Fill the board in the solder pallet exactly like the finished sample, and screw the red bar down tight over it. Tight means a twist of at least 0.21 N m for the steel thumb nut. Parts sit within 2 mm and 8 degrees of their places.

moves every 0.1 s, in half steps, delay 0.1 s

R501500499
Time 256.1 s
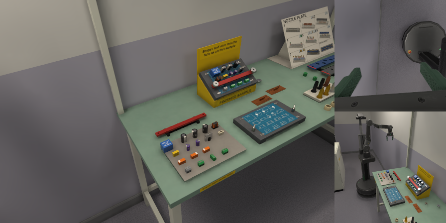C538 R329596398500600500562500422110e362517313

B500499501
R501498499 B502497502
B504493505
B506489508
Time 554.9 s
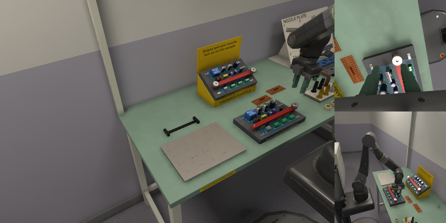C538 R634646466500600500535500406038e628519403

R512484549500422500500
R511488551500422500500
R511492551500424500500
R511496551501424498500
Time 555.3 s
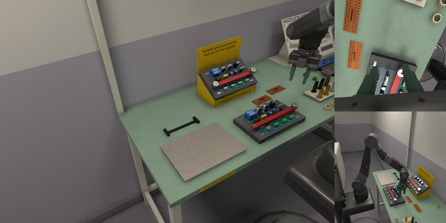C538 R637642477499600500581500441044e629521408

R513498552501422498500
R511500551500422500500
R511502551500422500500
R511504551500422500500
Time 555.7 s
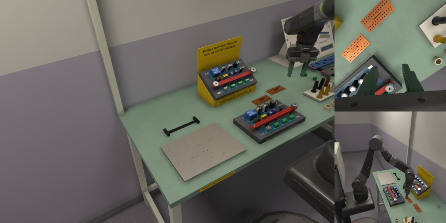C538 R639643488500600499600500494044e629524416

R511506551502422501500
R512508549502426501500
R510518546501438498500
R507526539501454498500
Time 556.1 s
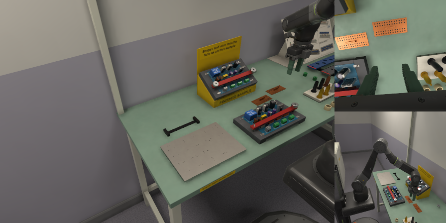C538 R642644500499600500588501548044e630529426

R504520522500474500500
hold
hold
hold
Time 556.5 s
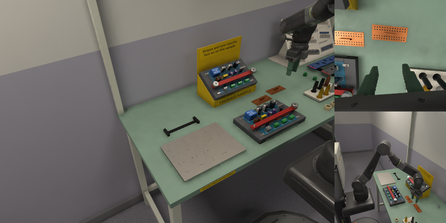C538 R643648504500600499578501562044e630533432

hold
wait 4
B500496500
B500487500
R501498498 B500478500
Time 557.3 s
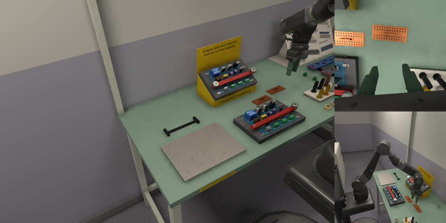C538 R643648504500600499579500562044e631533432

B500479500
hold
hold
R493496493
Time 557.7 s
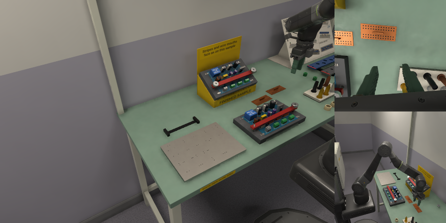C538 R651648508500600499579501562044e637533435

hold
hold
hold
hold
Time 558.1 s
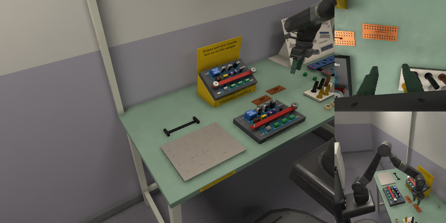C538 R650648507500600499579500562044e637533435

R489484517500496500500
R480472540503492499500
R471474557503482499500
R464482570500472500500
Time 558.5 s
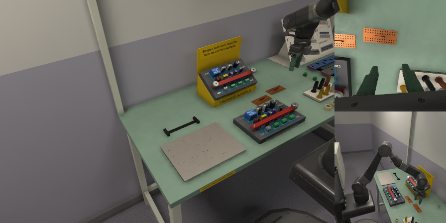C538 R648645512500600500577500564044e636534436

R461490575500466500500
R462494573500464500500
R463494572500464500500
R465496573502464501500
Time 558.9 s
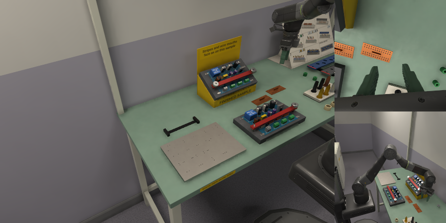C538 R640643528500600500560500580044e632541446

R464500575502464501500
R462504573502466501500
R463510572500466500500
R464516570500466500500
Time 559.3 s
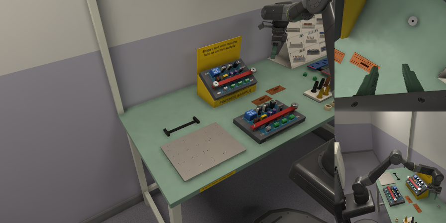C538 R633643544500600500536500593044e628553457

R466528568502464501500
R467538562503464499500
R473550554503466499500
R476560546502466501500
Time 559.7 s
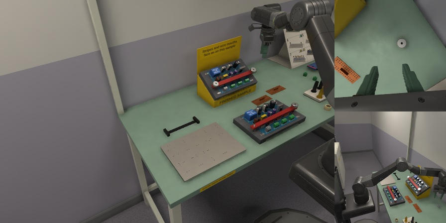C538 R626649560500600500510500599044e624571469

R484572535502466501500
R487580523500468500500
R491574513500476500500
R495562504502488501500
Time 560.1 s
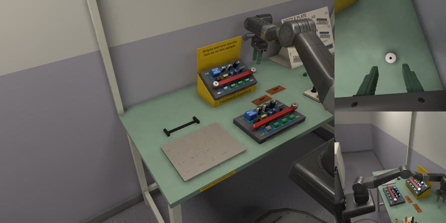C538 R622664568500600499485501599044e622590477

R498534499503496499500
R499510497
hold
R499498497
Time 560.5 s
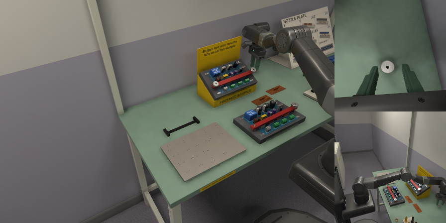C538 R621673569500600500480500598044e621595478

hold
R500502493
R501508488
R500514490
R499520494
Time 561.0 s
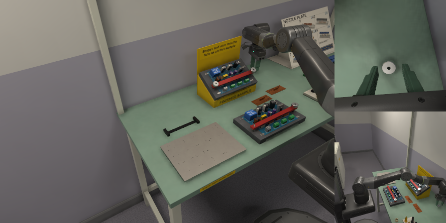C538 R621674568500600500480500598044e621593478

R499522497
R499516497
hold
hold
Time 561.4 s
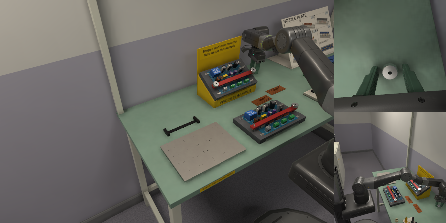C538 R621679568500600500480500598044e621595478

R499498497500500500460
R499500497500500500460
R499500497500500500460
hold
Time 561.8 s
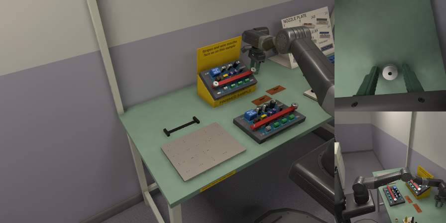C538 R621679568500600500480500598044e621595478

R499496497500500500460
hold
hold
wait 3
R499478497
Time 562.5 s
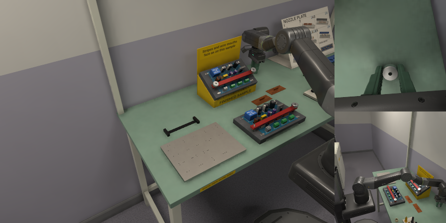C538 R621679568500600500480500598027e621595478

R500456493
R499432477
R498420457
R497424430
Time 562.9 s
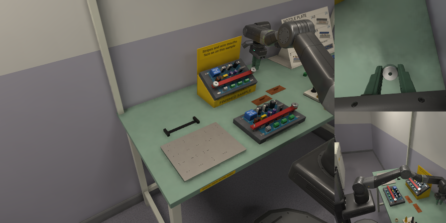C538 R621669565500600500480500598027e621588476

R498442407
R497458394
R496470388
R494478385
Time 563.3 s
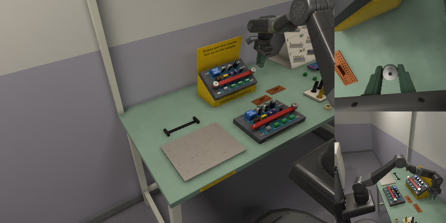C538 R620658546500600500480500598027e621562463

R491484385
R487490384
R485494386
R481494386499498502500
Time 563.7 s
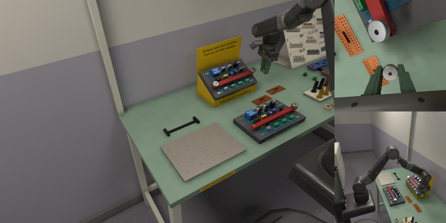C538 R618655521500600500480500598027e621544447

R480496387499492502500
R475498391500468500500
R473498394500444500500
R471498400498428499500
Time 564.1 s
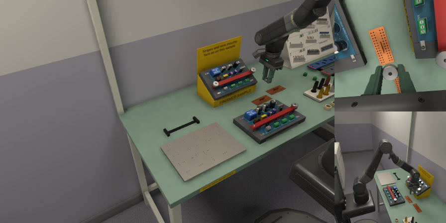C538 R613655498500600501464499593027e620533432

R470498405498422499500
R465498409500420500500
R464498408499422502500
R461498408499422502500
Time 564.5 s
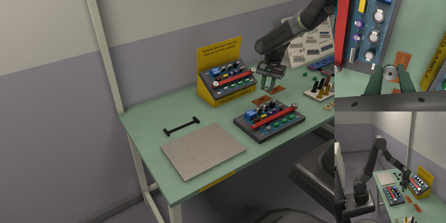C538 R605655478500600500419500558027e618527420

R460500410500422500500
R459502411500420500500
R456502412497420501500
R454502415499422502500
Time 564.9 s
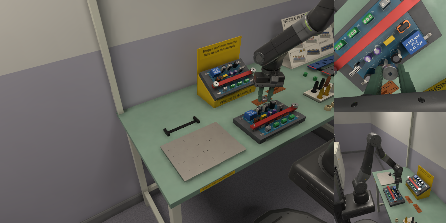C538 R596655458500600500400500502027e615523408

R452504414499422502500
R451508416499422502500
R451512419499426502500
R458522430499448502500
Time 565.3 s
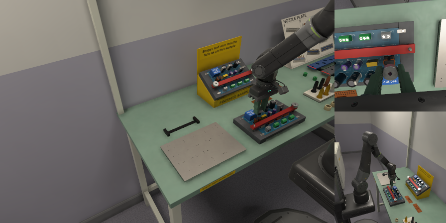C538 R585657440500600500415500447027e613521399

R470530448498472499500
R485522473498488499500
hold
hold
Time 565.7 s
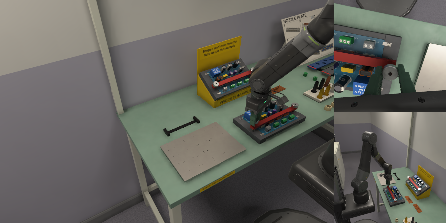C538 R579662431501600500428500431027e606522396

hold
R500500500
hold
hold
R502500501
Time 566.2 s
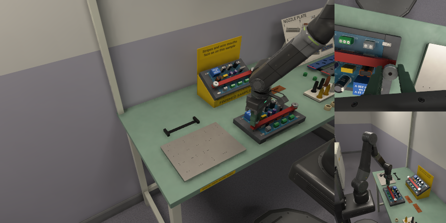C538 R579662431501600500428500431027e606522396

hold
hold
hold
R502506501
R502512501502498501500
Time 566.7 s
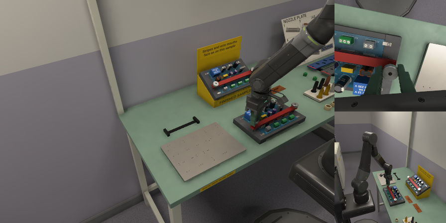C538 R579662432501600500428500431027e606522396

R500514500
R501512498
R500510500
hold
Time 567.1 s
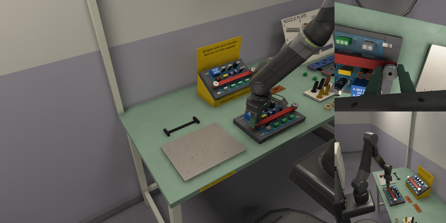C538 R580665431500600500428500430027e604523397

R499500502
hold
R499500502499506502500
R499500502499546502500
R499500502500588500500
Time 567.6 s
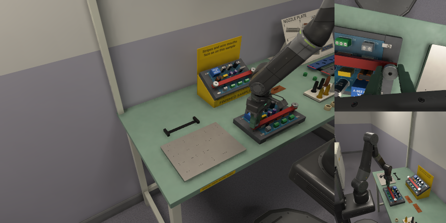C538 R580665431500600500425500434027e603524398

R499500502500608500500
R499500502502612501500
R499500502502612501500
R499500502500612500500
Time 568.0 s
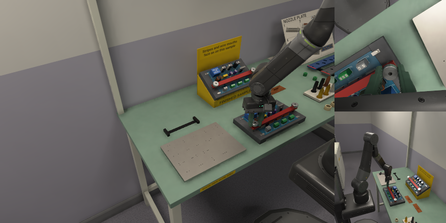C538 R580665431500600500400500507027e603524398

R499500502500612500500
R499500502502612501500
R499500502502612501500
R499500502500612500500
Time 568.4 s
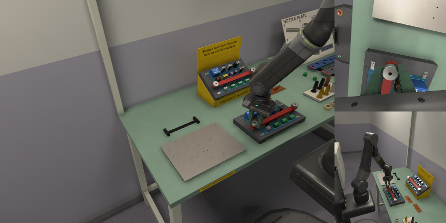C538 R580665431500600500437500578027e603524398

R499500502500612500500
R499500502502612501500
R499500502502612501500
R499500502500612500500
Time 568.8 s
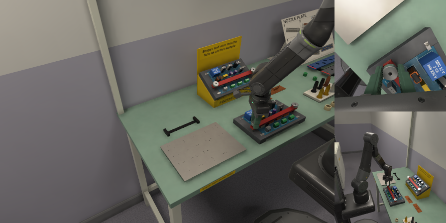C538 R580665431500600500515500599027e603524398

R499500502500614500500
R499498502502614501500
R499498502502612501500
R499498502500612500500
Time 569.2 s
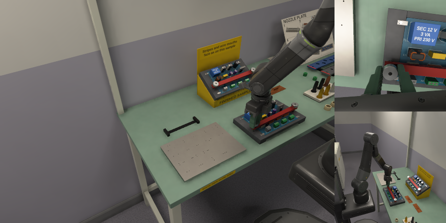C538 R580665431500600500583500556027e603524398

R499498502500612500500
R499498502500612500500
R499498502500612500500
R499498502501612498500
